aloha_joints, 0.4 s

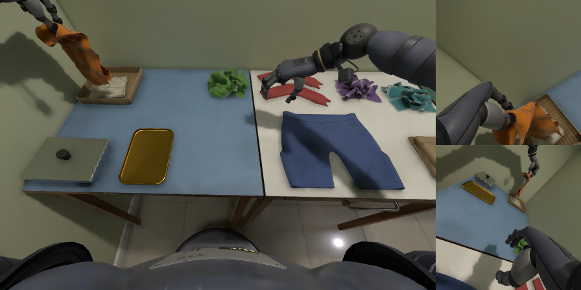R joints 96 55 -101 90 128 -52 -54, 559 -191 123, 4 13 -99, 26 96 14, 60, tips 15 9 124, 24 84 125, 7 84 126, -10 40 66, -21 39 59. L joints 83 61 -56 77 67 -65 15, 676 451 277, 26 1 -97, -97 -3 -26, 0, tips 13 -35 125, 21 -48 125, 8 -50 126, -10 -43 56, -22 -42 51. Torso joints 618. Base. Head 0 57. Camera 120 0 516, 54 0 -84, 0 -100 0
[1.446, 1.059, -0.984, 1.344, 1.169, -1.140, 0.254, 0.00, 0.013, -0.035, 0.125, 0.021, -0.048, 0.125, 0.008, -0.050, 0.126, -0.010, -0.043, 0.056, -0.022, -0.042, 0.051, 1.669, 0.954, -1.765, 1.578, 2.240, -0.901, -0.942, 0.62, 0.015, 0.009, 0.124, 0.024, 0.084, 0.125, 0.007, 0.084, 0.126, -0.010, 0.040, 0.066, -0.021, 0.039, 0.059, 0.618, 0.000, 0.000, 0.000, -0.001, 1.000]

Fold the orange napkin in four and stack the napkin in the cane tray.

[1.439, 1.082, -1.036, 1.396, 1.107, -1.113, 0.377, 0.00, 0.017, -0.063, 0.115, 0.019, -0.036, 0.120, 0.005, -0.038, 0.119, -0.010, -0.043, 0.056, -0.021, -0.042, 0.051, 1.670, 0.954, -1.764, 1.578, 2.240, -0.901, -0.942, 0.62, 0.015, 0.009, 0.124, 0.024, 0.084, 0.125, 0.007, 0.084, 0.126, -0.010, 0.041, 0.066, -0.021, 0.040, 0.058, 0.618, 0.000, 0.000, 0.000, -0.001, 0.999]
